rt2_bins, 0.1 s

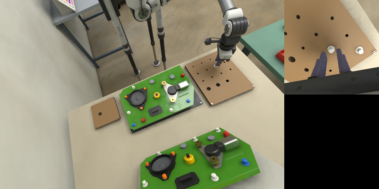R 650 265 38, 0 -1 -100, -85 52 -1, 25. Base. Camera 964 -179 705, -44 -2 -90, 37 91 -20

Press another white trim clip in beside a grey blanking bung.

0 128 128 126 128 128 128 198 128 128 128
